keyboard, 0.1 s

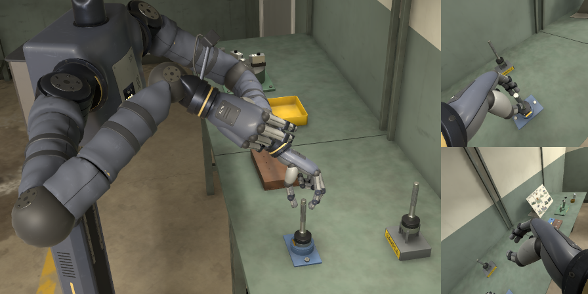R 85 532 920, 70 57 42, 52 -1 -85, 25, tips 15 27 124, 24 67 125, 7 66 125, -10 40 66, -21 39 60. L 158 873 1136, -4 94 -33, -99 0 12, 25, tips 15 -27 125, 24 -67 126, 6 -67 125, -10 -40 66, -22 -39 60. Base. Camera 1023, -3 53 85, 100 5 0

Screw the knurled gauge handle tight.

R> d5 f19 w8 i2 q3 l1 L> k4 q1 x1
